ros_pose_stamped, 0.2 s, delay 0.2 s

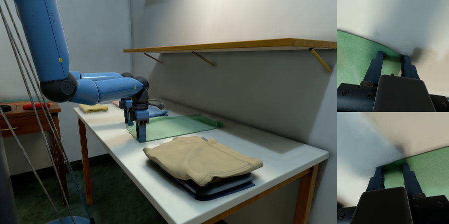R 416 -101 16, 0 0 -100, 22 98 0, 38. L 457 130 16, 0 0 -100, 7 100 0, 38. Base. Camera 42 -901 350, 52 82 -25, 84 -54 0
right_pose: {position: {x: 0.4156, y: -0.1007, z: 0.0156}, orientation: {x: -0.112, y: -0.994, z: -0.001, w: 0.001}}
right_gripper: {position: 0.0381}
left_pose: {position: {x: 0.4570, y: 0.1299, z: 0.0156}, orientation: {x: -0.033, y: -0.999, z: 0.000, w: 0.000}}
left_gripper: {position: 0.0378}
base: {forward: 0.0000, left: 0.0000, turn_left: 0.000}

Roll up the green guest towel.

right_pose: {position: {x: 0.4165, y: -0.0975, z: 0.0122}, orientation: {x: -0.112, y: -0.994, z: 0.002, w: 0.002}}
right_gripper: {position: 0.0275}
left_pose: {position: {x: 0.4566, y: 0.1269, z: 0.0123}, orientation: {x: -0.033, y: -0.999, z: 0.000, w: 0.000}}
left_gripper: {position: 0.0286}
base: {forward: 0.0002, left: 0.0000, turn_left: 0.000}
